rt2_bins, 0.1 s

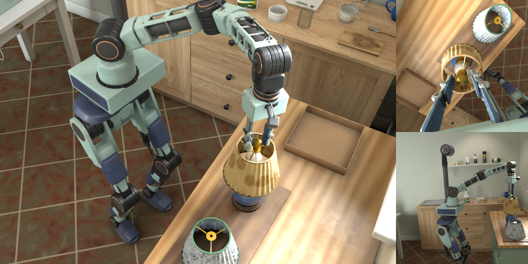R 617 2 311, 0 0 -100, -45 -89 0, 42. Base. Camera 957 -636 1174, -43 49 -76, 75 66 0

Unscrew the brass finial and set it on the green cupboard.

0 128 128 128 128 128 128 252 128 128 128
